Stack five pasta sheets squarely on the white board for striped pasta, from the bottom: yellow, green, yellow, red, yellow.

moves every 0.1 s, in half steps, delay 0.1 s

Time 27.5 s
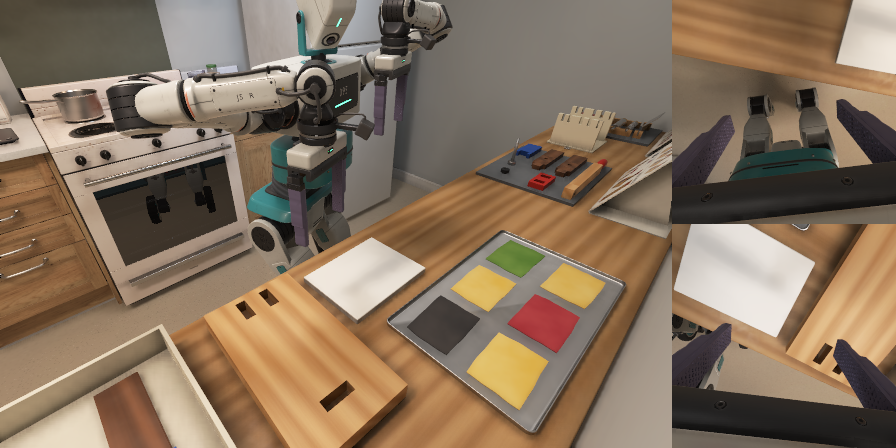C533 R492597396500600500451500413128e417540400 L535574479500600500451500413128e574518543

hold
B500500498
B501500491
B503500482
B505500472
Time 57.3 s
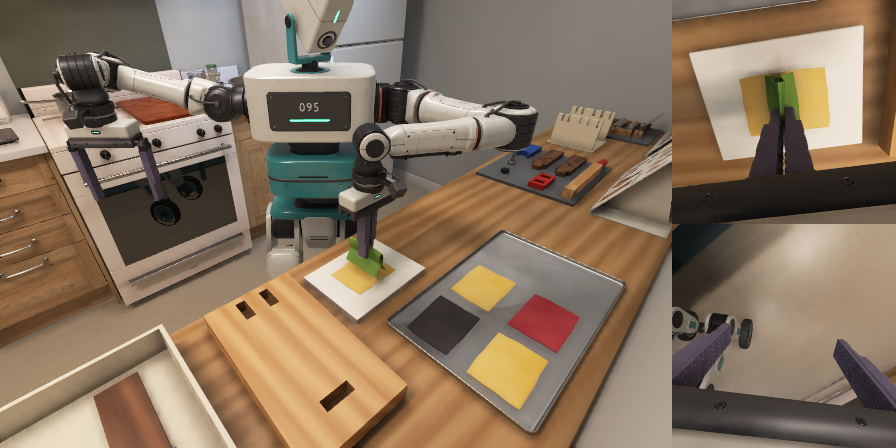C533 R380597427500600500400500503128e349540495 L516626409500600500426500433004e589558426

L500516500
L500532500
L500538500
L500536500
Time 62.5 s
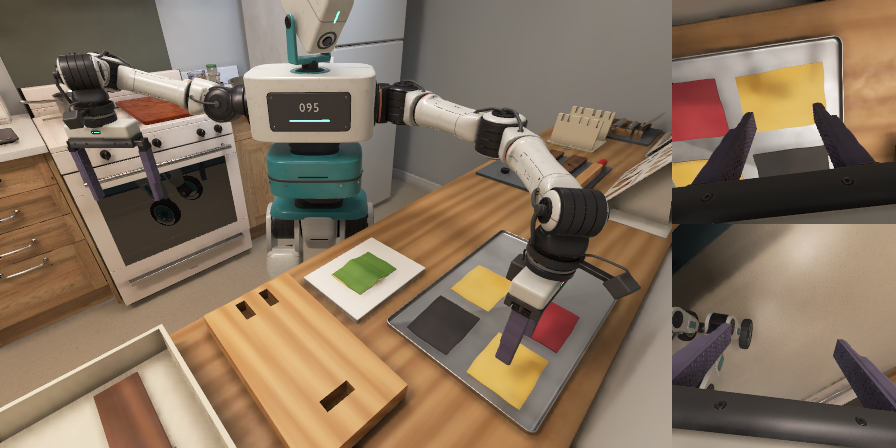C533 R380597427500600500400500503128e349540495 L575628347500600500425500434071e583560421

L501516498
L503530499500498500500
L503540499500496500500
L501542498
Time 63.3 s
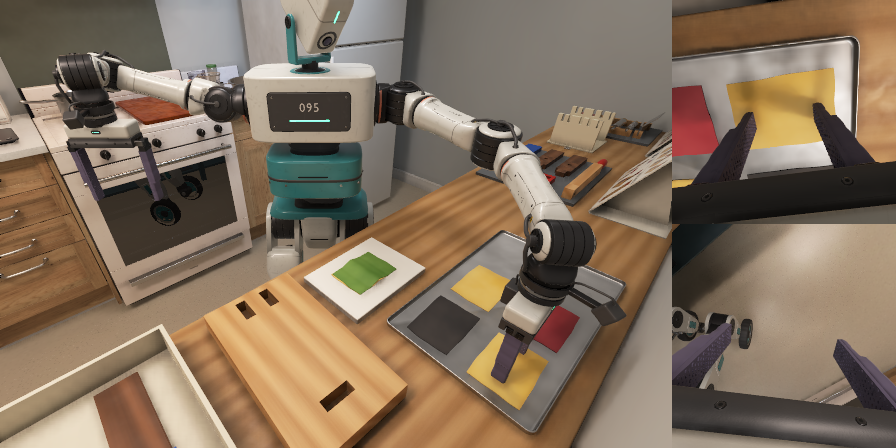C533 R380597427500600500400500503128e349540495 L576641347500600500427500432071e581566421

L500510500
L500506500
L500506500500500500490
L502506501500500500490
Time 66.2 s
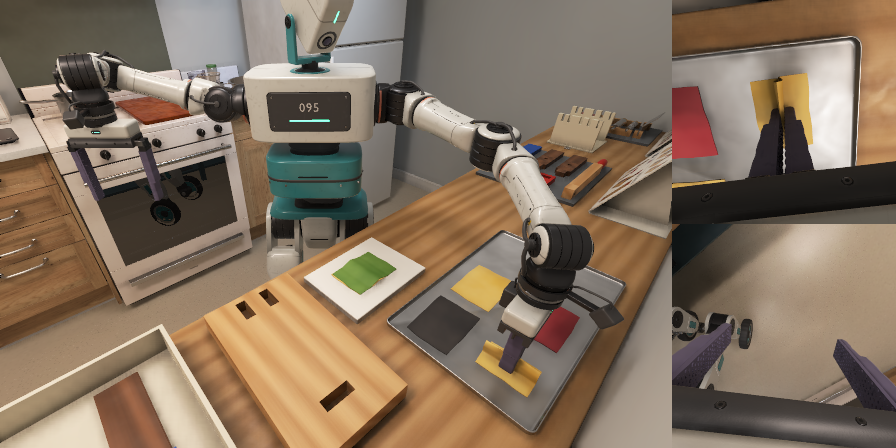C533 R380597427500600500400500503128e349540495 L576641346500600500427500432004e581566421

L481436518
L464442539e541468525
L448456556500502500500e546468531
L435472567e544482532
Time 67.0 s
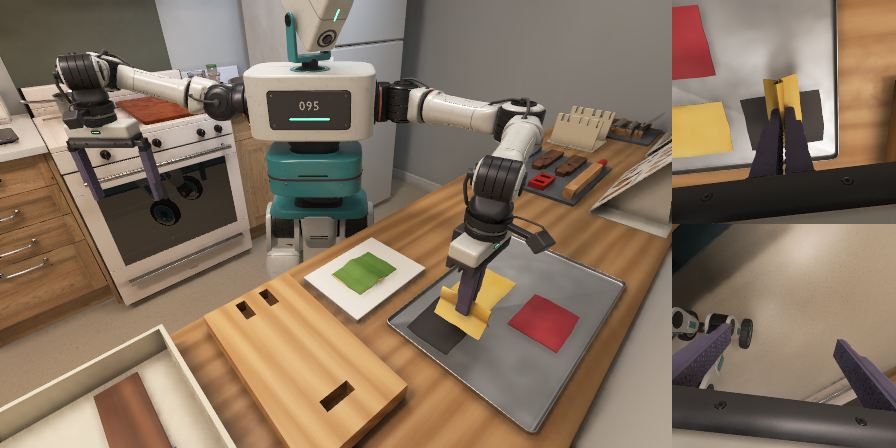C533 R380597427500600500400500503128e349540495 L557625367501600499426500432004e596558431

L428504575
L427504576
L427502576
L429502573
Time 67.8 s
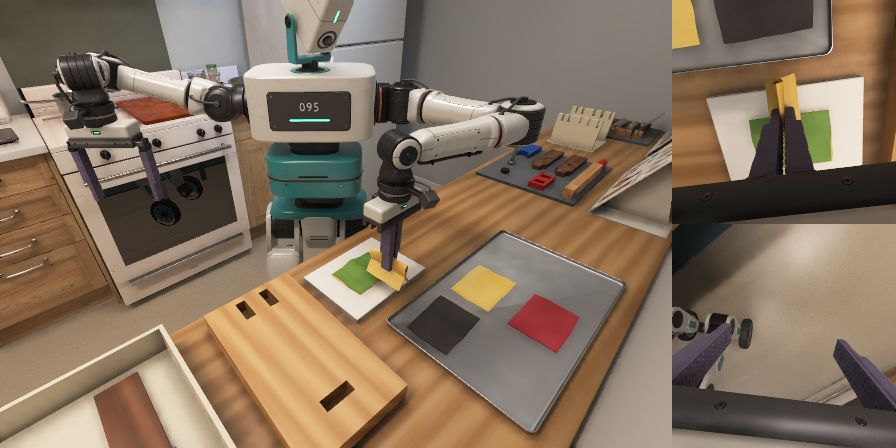C533 R380597427500600500400500503128e349540495 L526626399501600499426500432004e594557430

L462502539
L470504530
L478500522
L489498512
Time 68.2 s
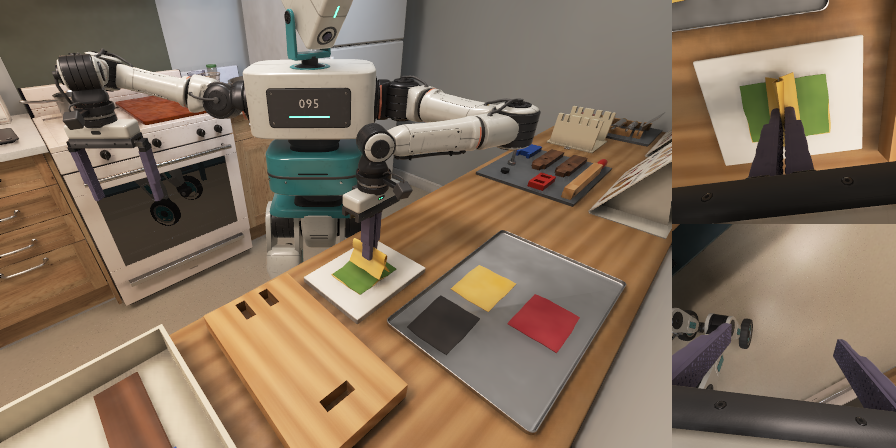C533 R380597427500600500400500503128e349540495 L517626408500600500426500433004e590557426

L498500503
L500500500
hold
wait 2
L500516500
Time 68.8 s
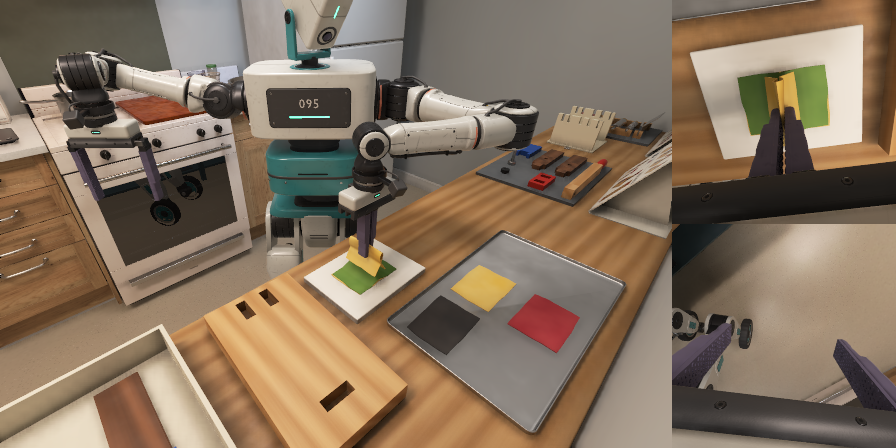C533 R380597427500600500400500503128e349539495 L516626409500600500426500433004e589557426

L500532500
L500538500
L500536500
L500532500
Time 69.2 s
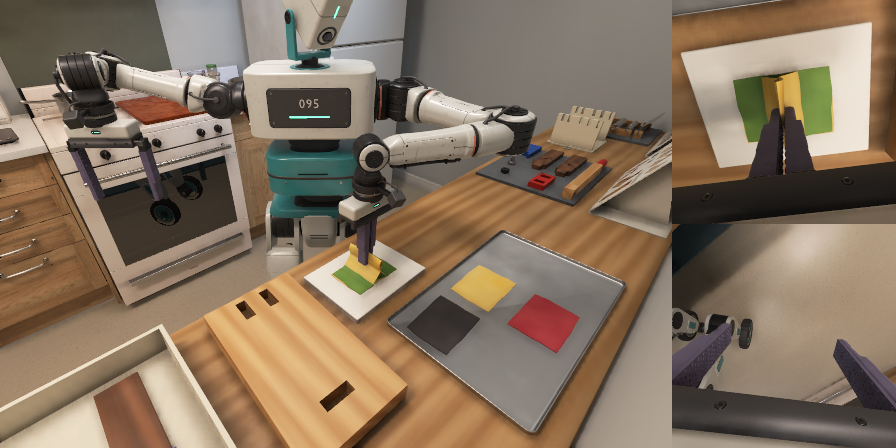C533 R380597427500600500400500503128e349539495 L516632409500600500426500433004e589560425

L500526500
L500520500
L500516500
hold
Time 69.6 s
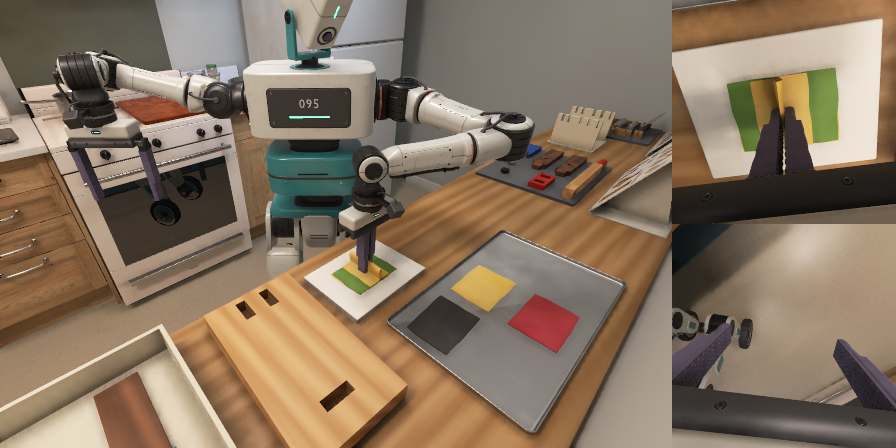C533 R380597427500600500400500503128e349539495 L516638409500600500426500433004e589563425

L500506500500500500540
L500506500500500500540
L500506500500500500540
L500506500500500500540
L502506501500500500540
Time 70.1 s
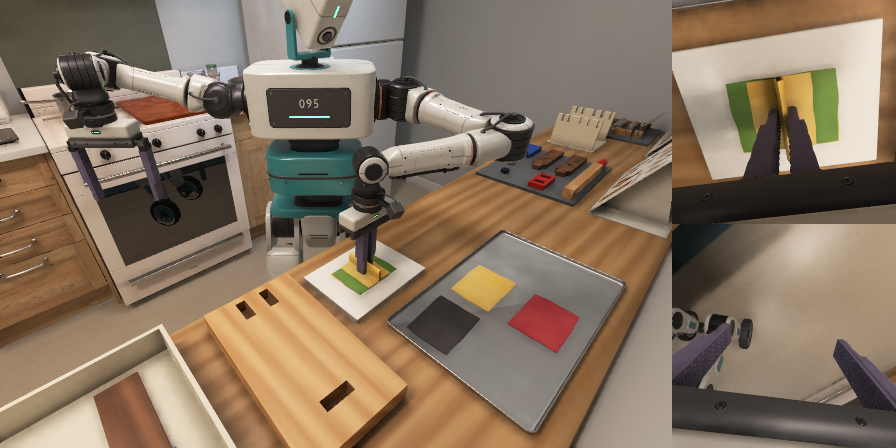C533 R380597427500600500400500503128e349539495 L516638409500600500426500433021e589563425

L502506501500500500529
hold
hold
hold
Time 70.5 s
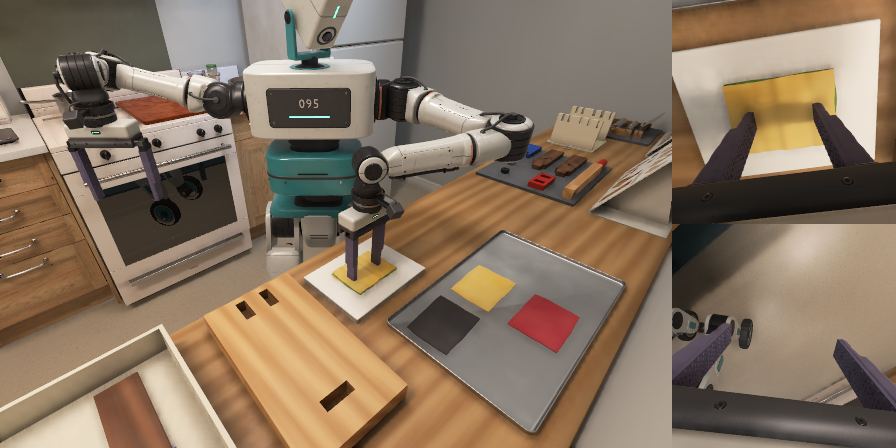C533 R380597427500600500400500503128e349539495 L516638409500600499426499433070e589563425

hold
L503508502
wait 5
L503492502
L508474503
L520458492500500500500
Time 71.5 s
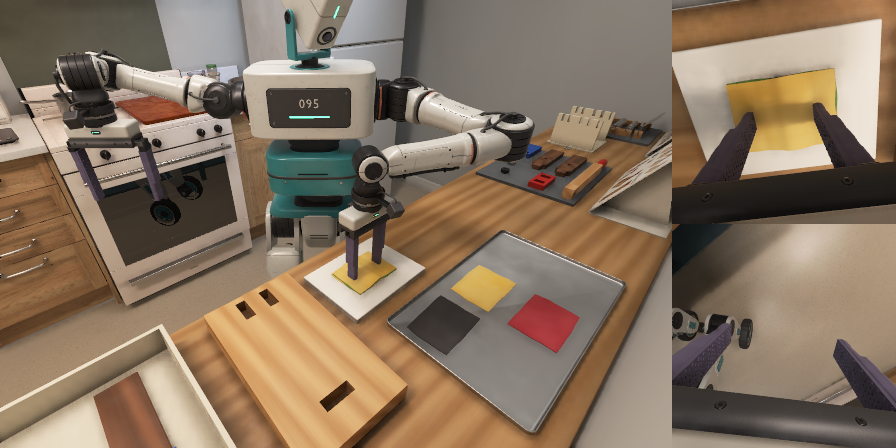C533 R380597427500600500400500503128e349540495 L516637409500600500426500433071e589563425

L539454485
L564464473
L583476466
L592488463
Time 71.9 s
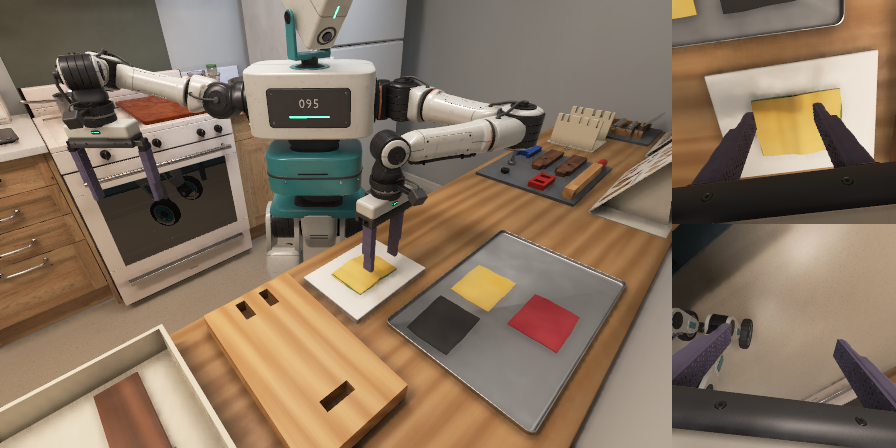C533 R380597427500600500400500503128e349539495 L527628405500600500426500433071e596559430

L594496460500502500500
L597500459e539496546
L597502459e533496541
L596502461e526498537
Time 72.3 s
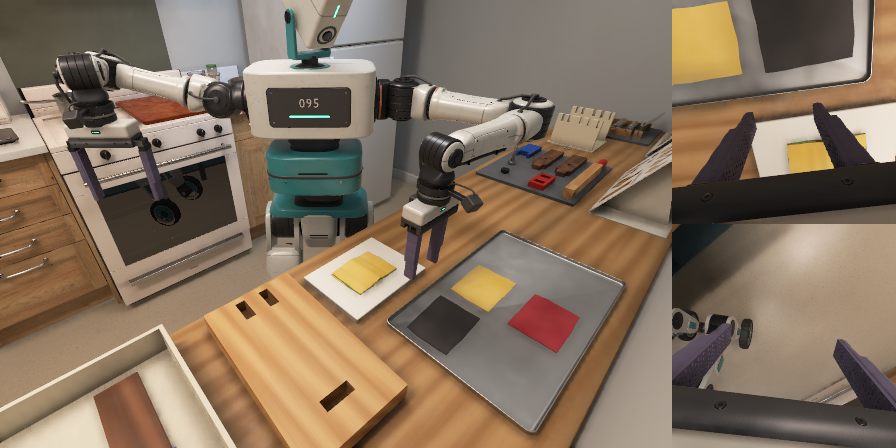C533 R380597427500600500400500503128e349539495 L549627396499600500425500433071e606558442

L596502461e520500531
L597502459e516500523
L597502459499502497500e511502519
L596502461e508502513
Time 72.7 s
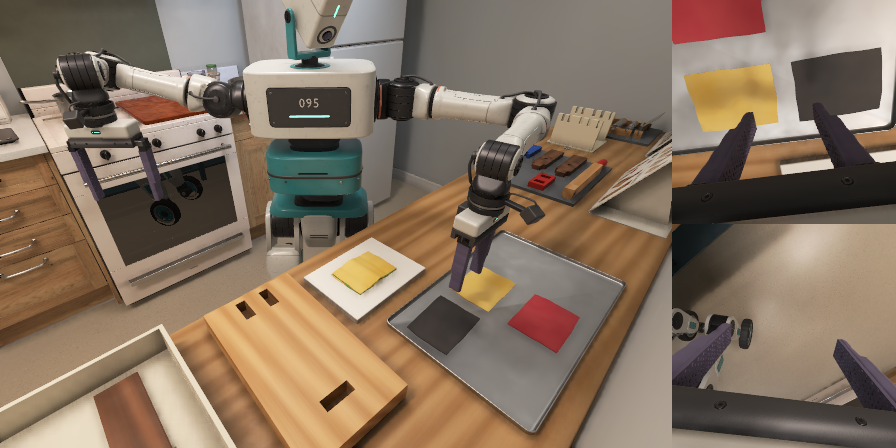C533 R380597427500600500400500503128e349539495 L570627387499600501425500434071e611558449

L594502460e503500507
L593502462e501500498
L589502464498502499500e497500493
L577502468e495500489
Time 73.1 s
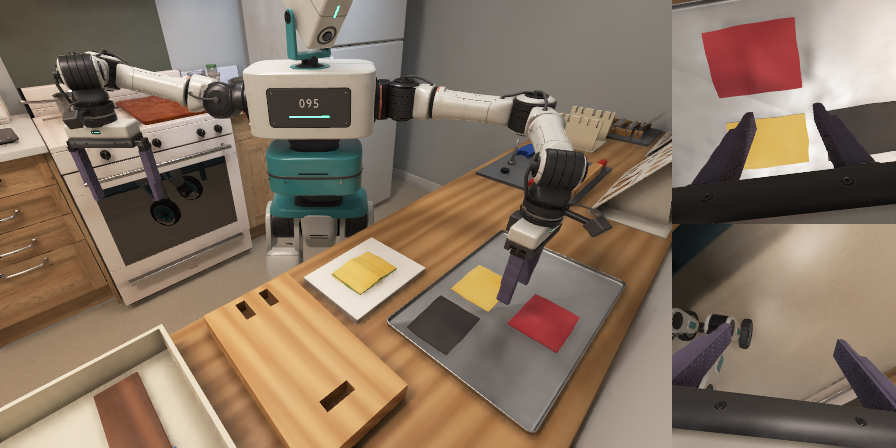C533 R380597427500600500400500503128e349539495 L591628379500600501425500434071e612558451

L562500472
L548500479
L533500486
L517500492
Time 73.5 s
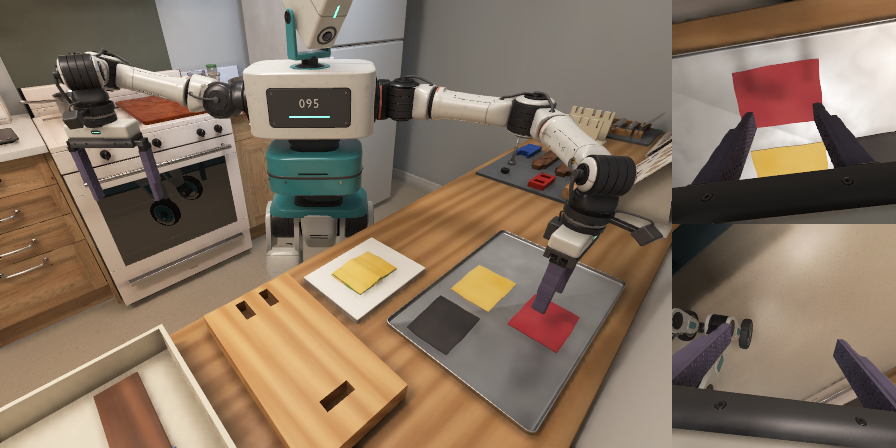C533 R380597427500600500400500503128e349539495 L605628373500600500424500435071e611558448

hold
hold
hold
L500516500e500516500
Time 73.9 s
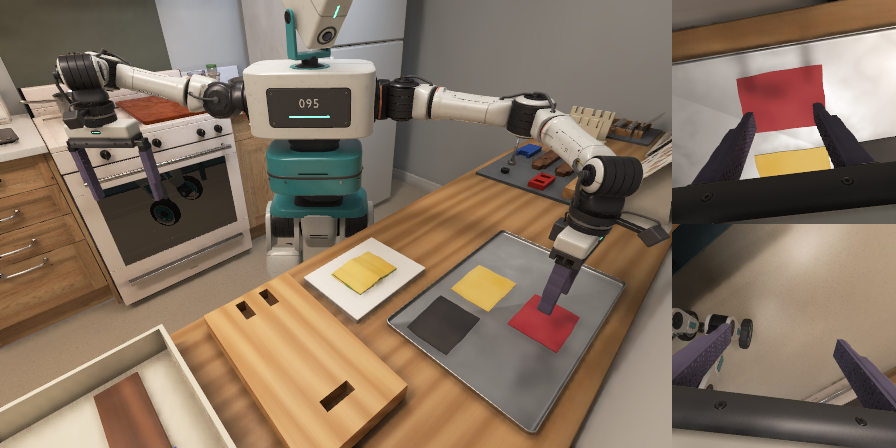C533 R380597427500600500400500503128e349539495 L606628372500600500424500435071e610558447

L502532501e502516501
L503540499e498514499
L503540499
L502540501
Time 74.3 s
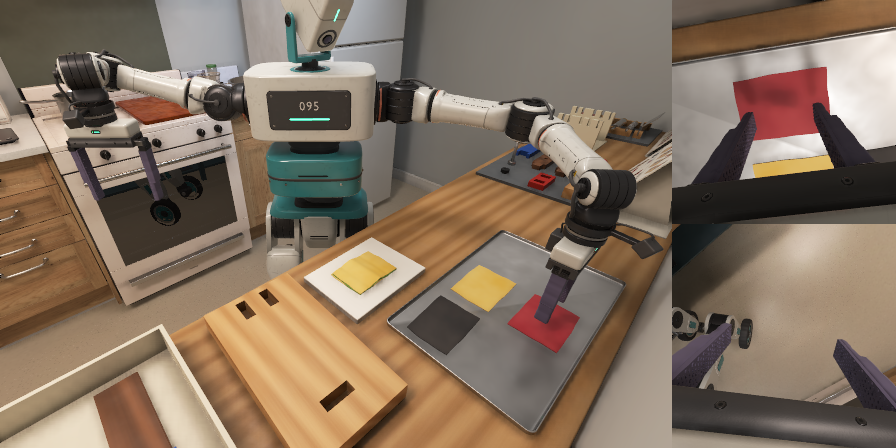C533 R380597427500600500400500503128e349540495 L606635372500600500424500435071e610561447

L500534500
L500526500
L500518500500500500483
L500508500
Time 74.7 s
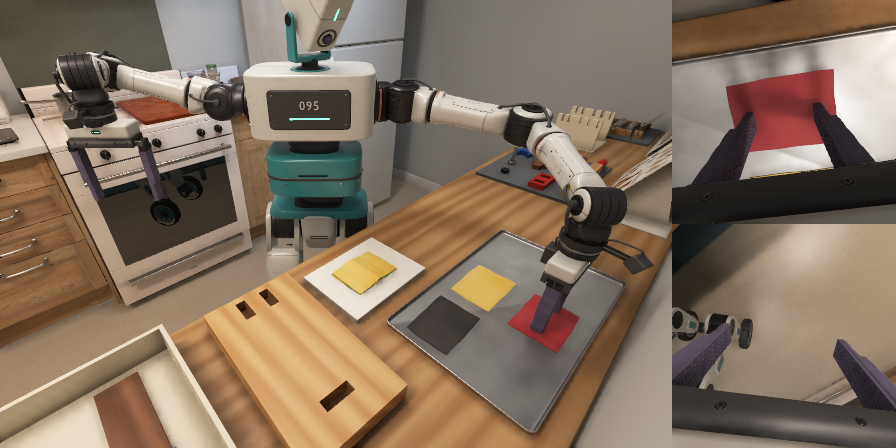C533 R380597427500600500400500503128e349540495 L606642373500600500424500435071e610564447

L500506500
hold
L499506502500500500490
L499506502500500500490
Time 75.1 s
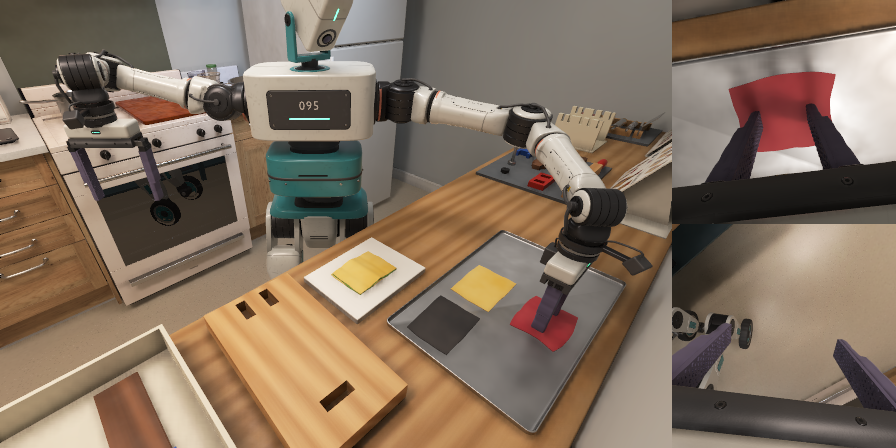C533 R380597427500600500400500503128e349540495 L606642372500600500424500435053e610564447

L502506501502500501490
L502506501502500501490
L500506500500500500490
L499506502500500500494
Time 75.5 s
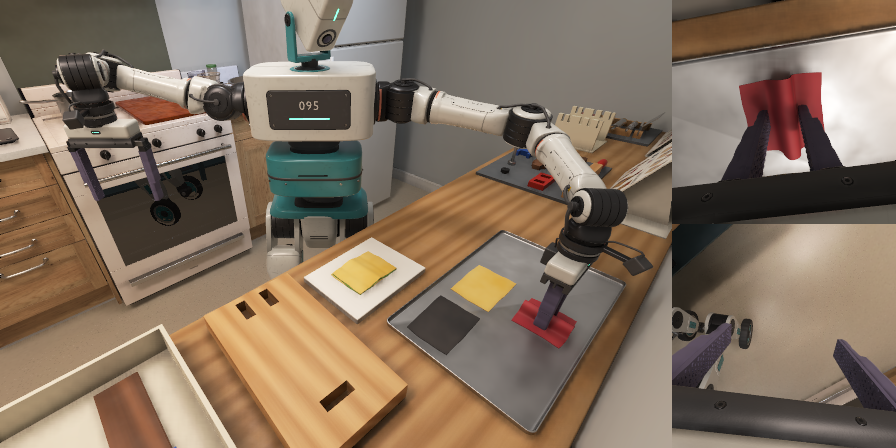C533 R380597427500600500400500503128e349540495 L606642372500600500424500435034e609564447

hold
hold
L502506501500500500490
L502506501500500500490
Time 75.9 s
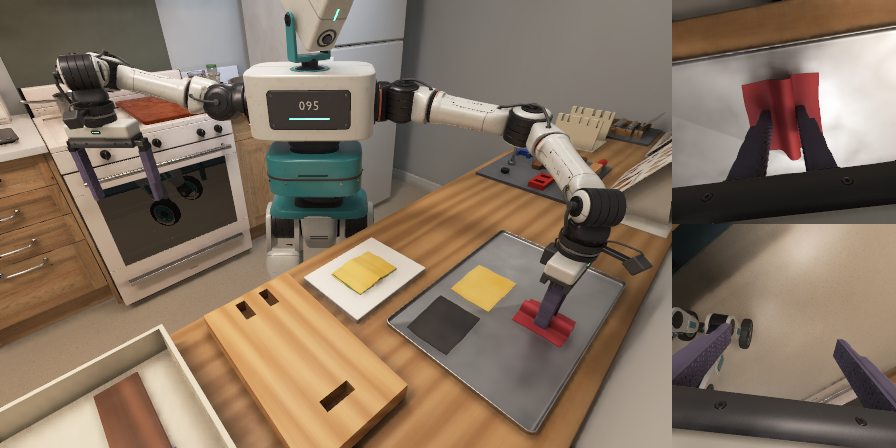C533 R380597427500600500400500503128e349540495 L606642372500600500424500435022e610564447

L501506503500500500490
L502506501502500501490
L500506500502500501495
hold
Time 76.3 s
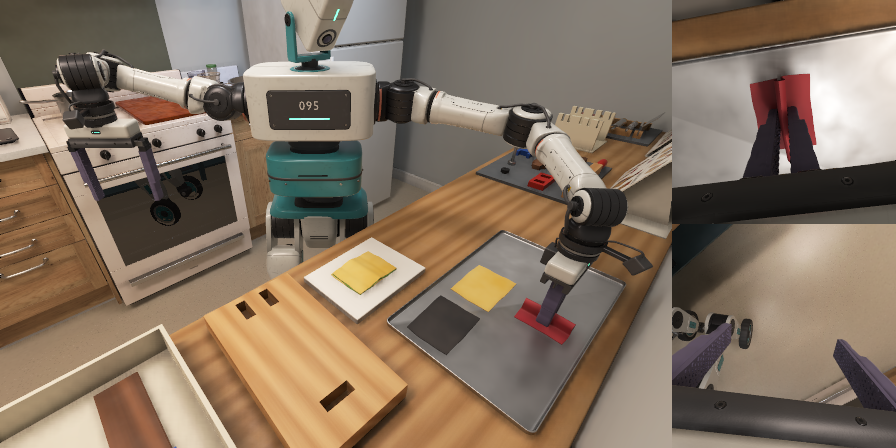C533 R380597427500600500400500503128e349540495 L606642372500600500424500435004e610564447

hold
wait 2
L501506503500500500496
hold
hold
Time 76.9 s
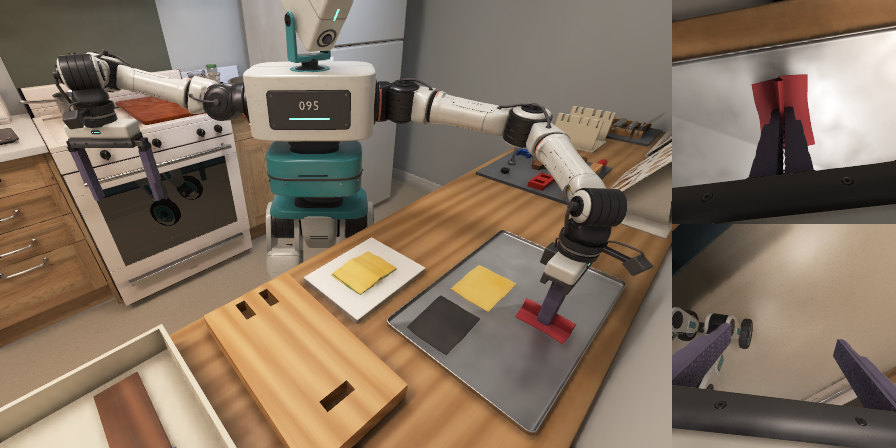C533 R380597427500600500400500503128e349540495 L606642372500600500424500435003e610564447

L499506502502500501509
hold
hold
hold
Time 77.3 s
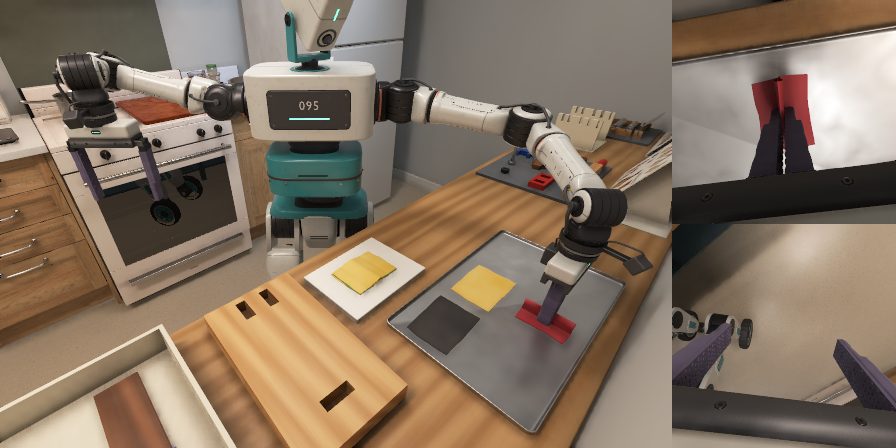C533 R380597427500600500400500503128e349540495 L606642372500600500424500435004e610564447

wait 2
L501490503
L499470502
L491448503
L479438510
L453442519
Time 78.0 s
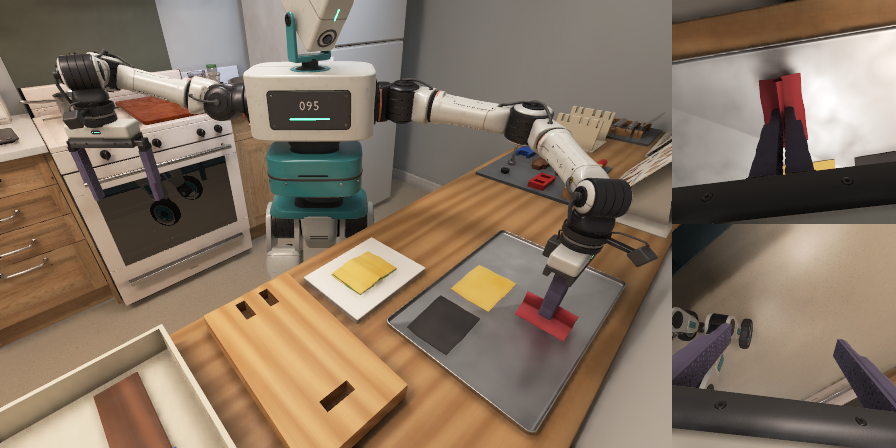C533 R380597427500600500400500503128e349540495 L605636373500600500424500435004e610562448

L431452528
L416470535
L408484537
L407494538502498501500
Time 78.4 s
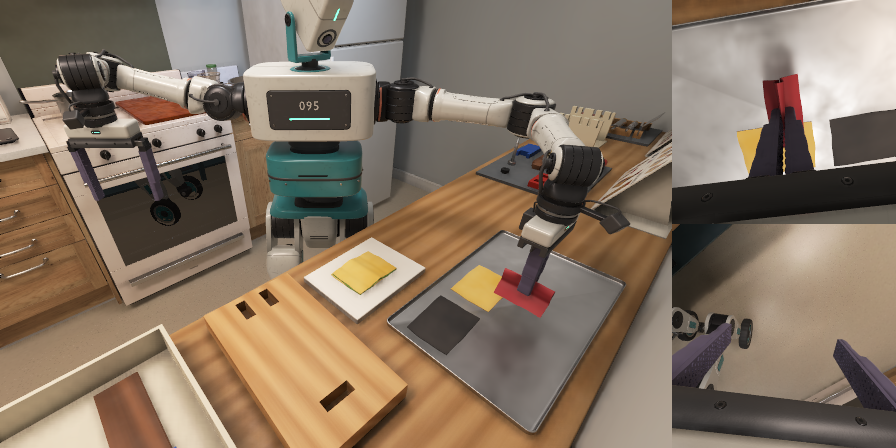C533 R380597427500600500400500503128e349540495 L591625379500600500424500435004e612559451

Re501500498 L404500539e497494493
L404504539e493492488
L405502537
L405502537
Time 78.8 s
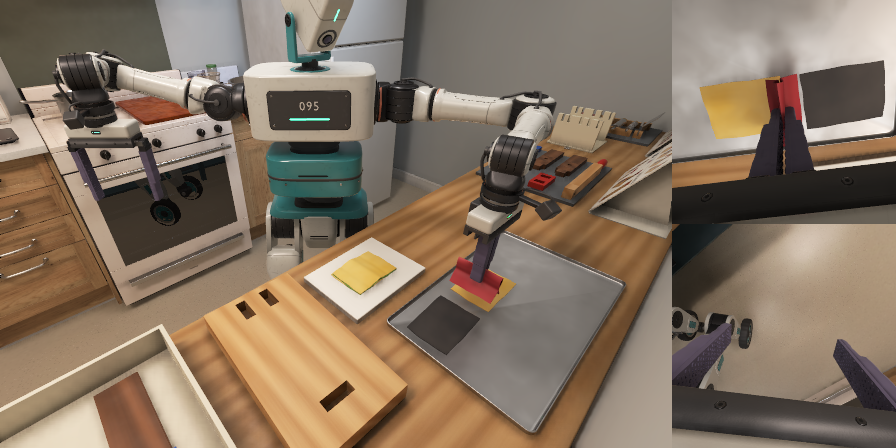C533 R380597427500600500400500503128e349540495 L570625387500600500425500434004e612558450

L406502540500498500500
L406502540
L405502537
L408502537
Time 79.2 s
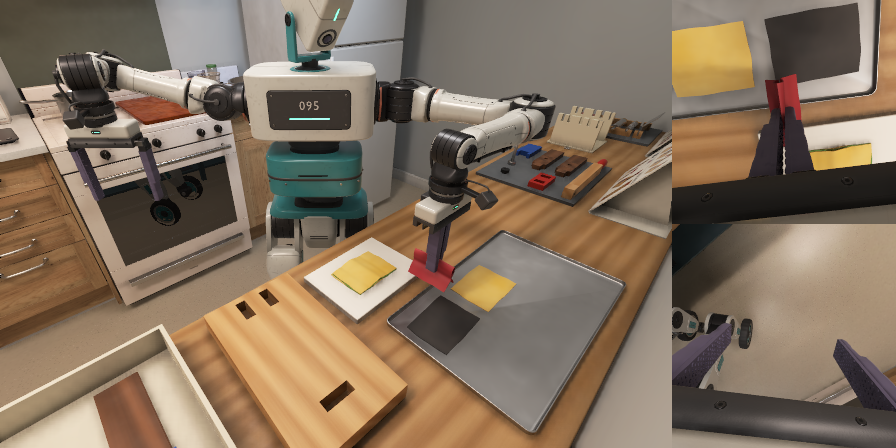C533 R380597427500600500400500503128e349540495 L549625396501600499425500433004e607559443

L411500536501498503500e461494457
L420500533
L431500528
L440502525
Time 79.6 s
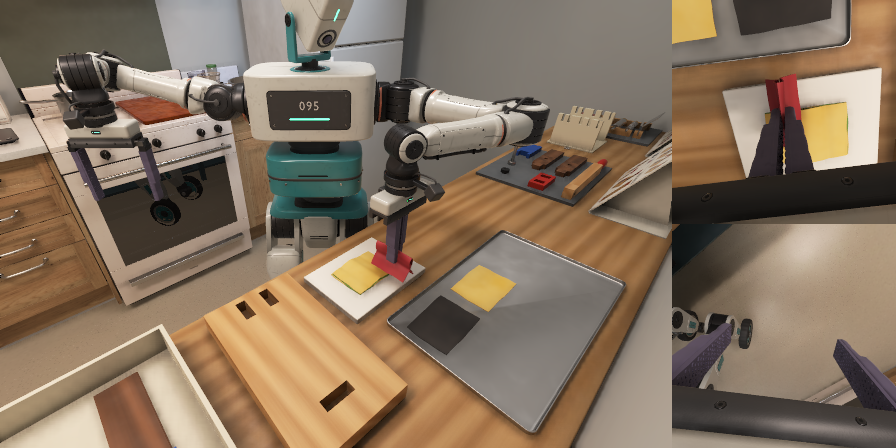C533 R380597427500600500400500503128e349540495 L529625404500600500426500433004e599558433

L449502521
L461500515
L472500510
L485500504
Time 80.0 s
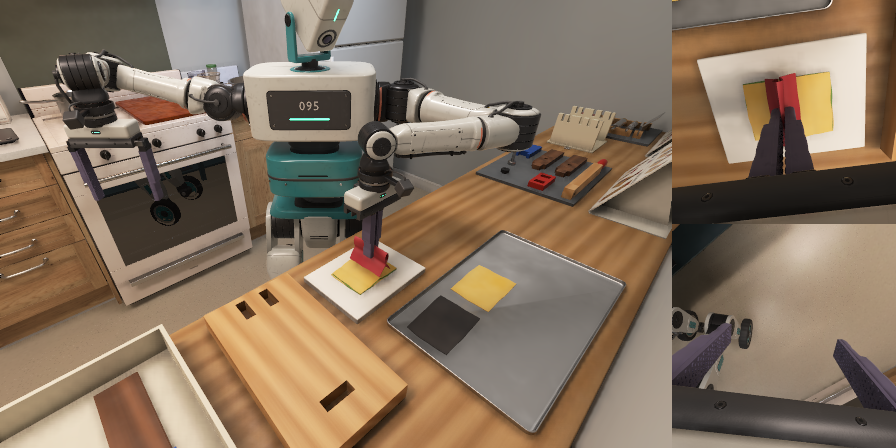C533 R380597427500600500400500503128e349540495 L518625409500600500426500433004e591558427

hold
hold
hold
L500516500
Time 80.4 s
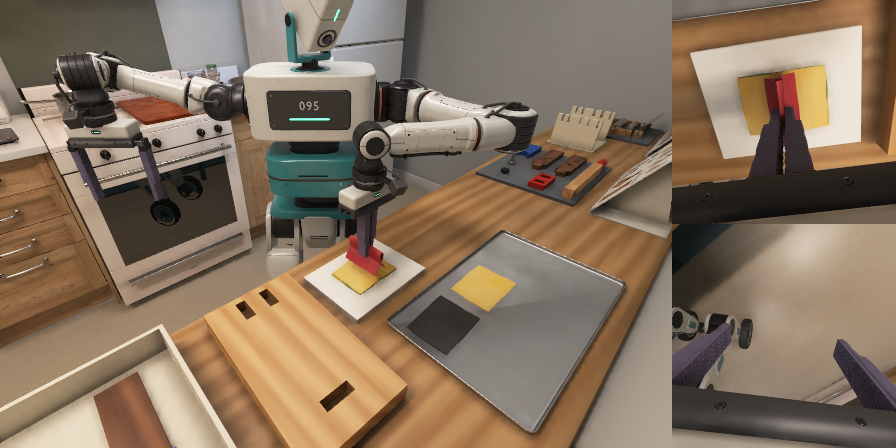C533 R380597427500600500400500503128e349540495 L516625409500600500426500433004e589558426

L500532500
L502538501
L500536500
L500532500
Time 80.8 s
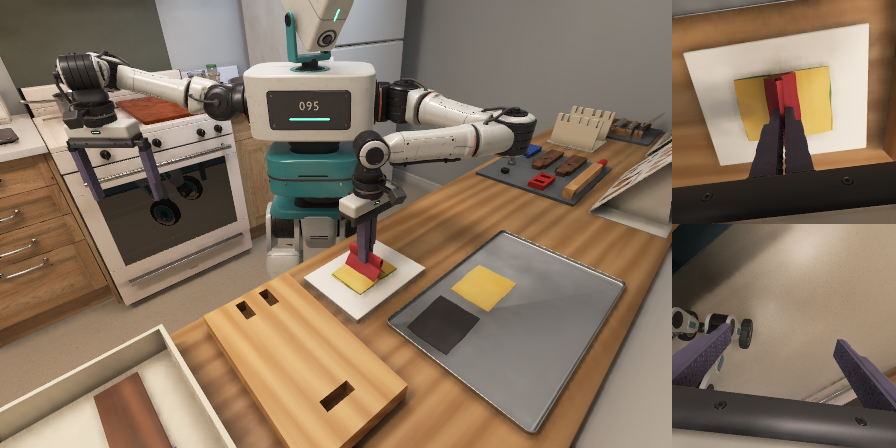C533 R380597427500600500400500503128e349540495 L516631409500600500426500433004e589561426

L500526500
L500520500
L500516500
hold
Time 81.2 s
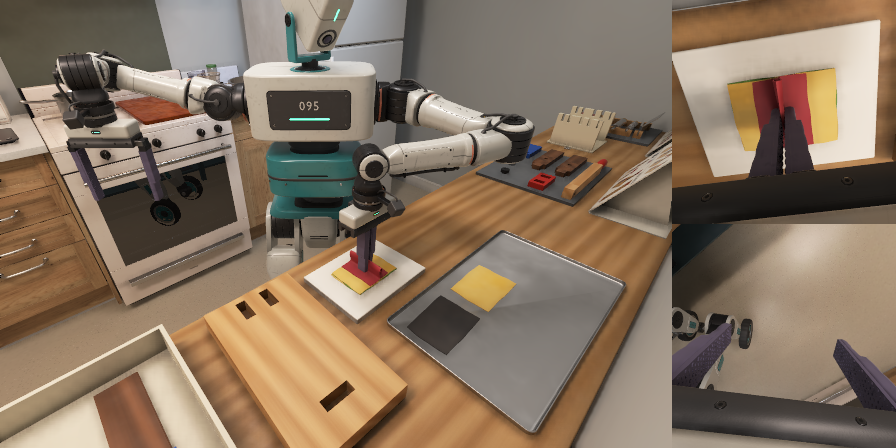C533 R380597427500600500400500503128e349540495 L516637409500600500426500433004e589564426

L500504500500500500540
L500506500500500500540
L500506500500500500540
L500506500501500498540
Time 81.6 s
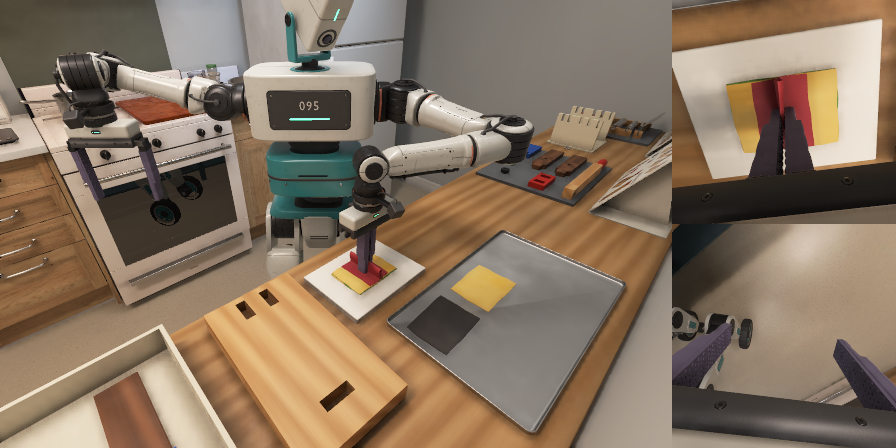C533 R380597427500600500400500503128e349540495 L516638409500600500426500433005e589565426

L502506501501500498540
L503506502500500500528
hold
L502506501
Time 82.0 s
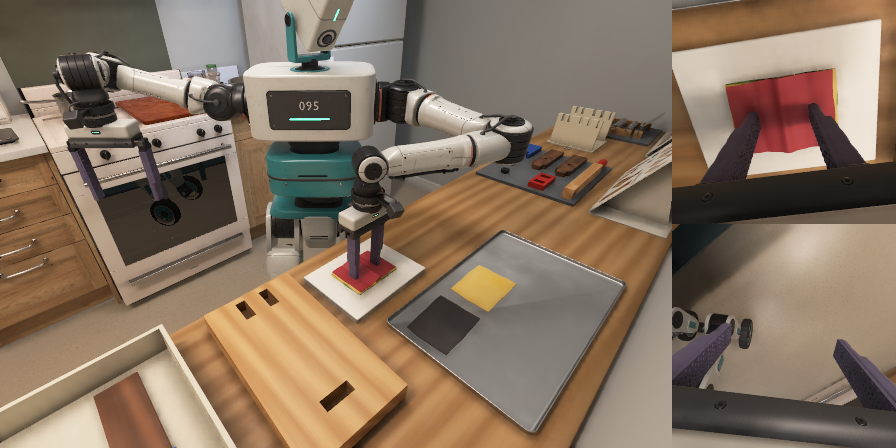C533 R380597427500600500400500503128e349540495 L516638409500600500426500433070e589565426

hold
hold
hold
L502508501
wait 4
L502492501
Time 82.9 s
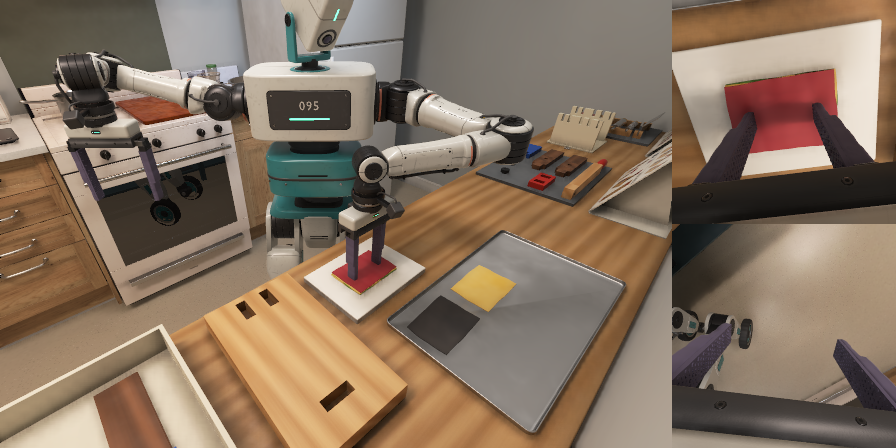C533 R380597427500600500400500503128e349540495 L516638409500600500426500433070e589565426

L504476501
L518462498e515474510
L537456496
L562464491
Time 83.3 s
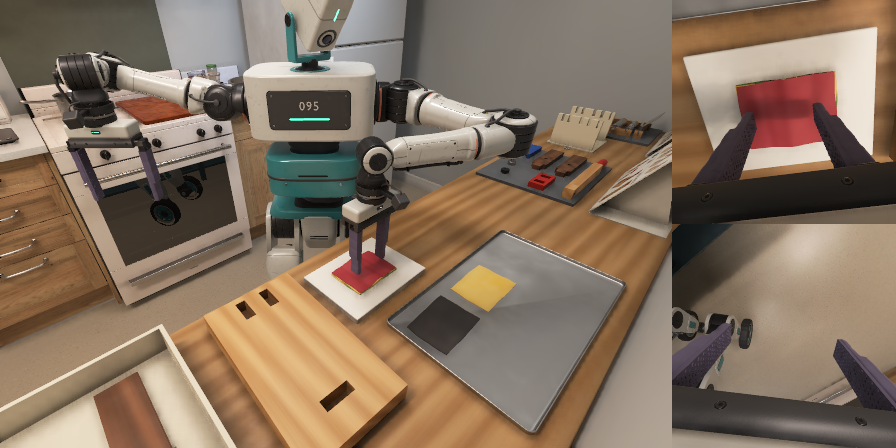C533 R380597427500600500400500503128e349540495 L519632409500600500426500433071e591562427

L583476488
L594486486500502500500
L598494484
L599500485501502498500
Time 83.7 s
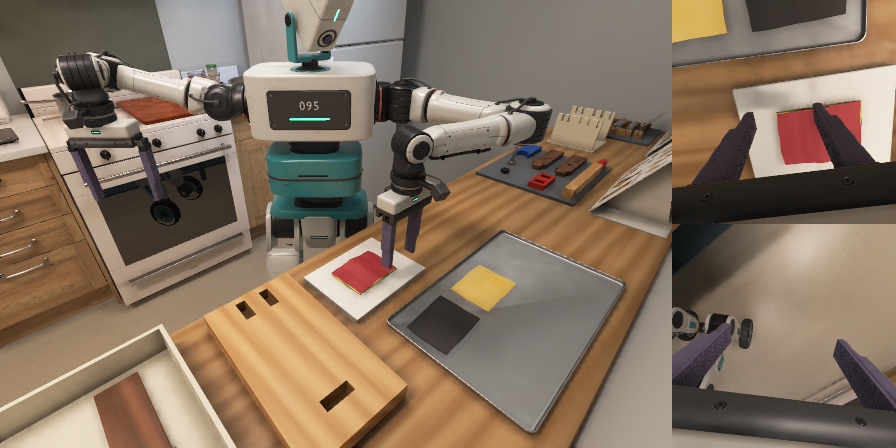C533 R380597427500600500400500503128e349540495 L537627406499600499425499433071e603559438

L599504485
L599504485
L599502485
L595502484
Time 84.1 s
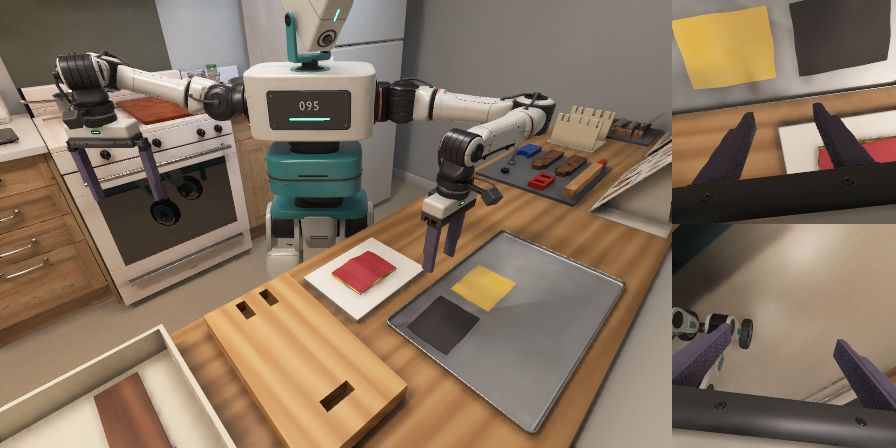C533 R380597427500600500400500503128e349540495 L560627403500600500425500434071e613560453

L589502485500502500500
L575502488
L563502492
L549502492499500497500
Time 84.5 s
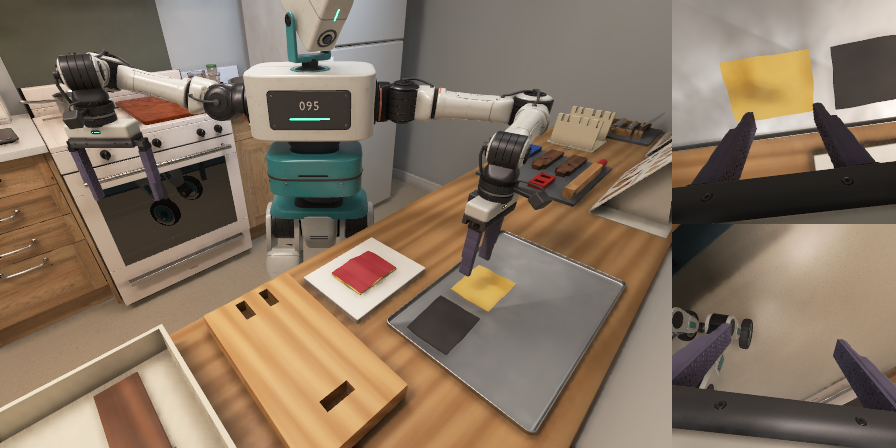C533 R380597427500600500400500503128e349540495 L578628400499600500424499435071e618560463

L533502493
L517500497
L506500499
hold
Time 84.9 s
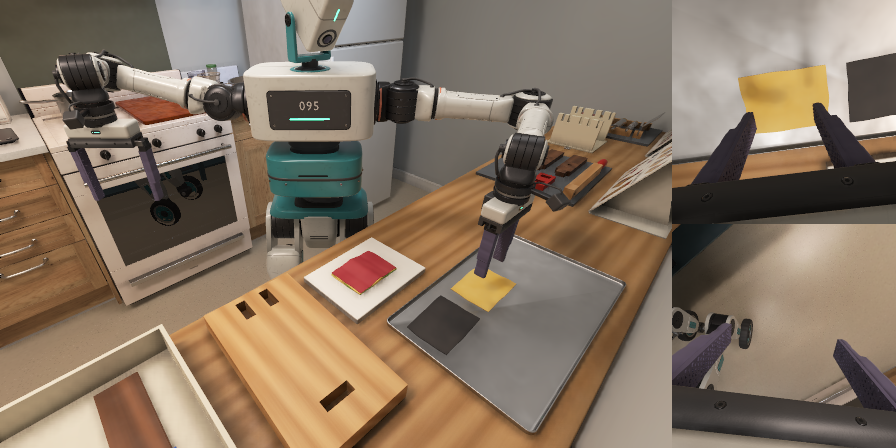C533 R380597427500600500400500503128e349540495 L585628399500600500424500435071e619560466

hold
L498516499
L498532499
L499540497
L498542499e499502494
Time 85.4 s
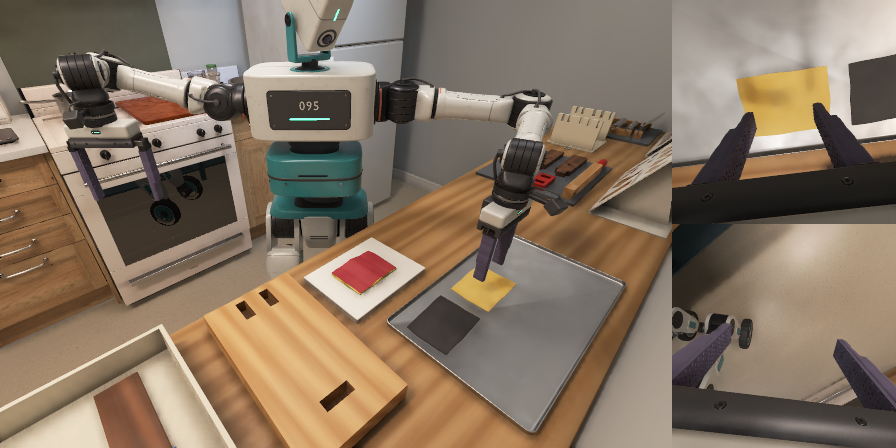C533 R380597427500600500400500503128e349540495 L585633399500600500424500435071e618561465

L498538499e499500494
L499532497
L501524498
L500518500500498500483
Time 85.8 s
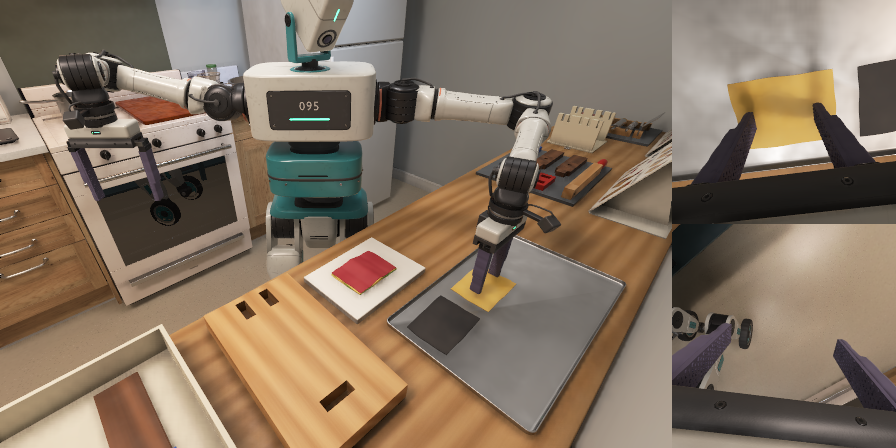C533 R380597427500600500400500503128e349540495 L584640398500600500424500435071e618562464

L500510500
hold
hold
L501506503500500500490
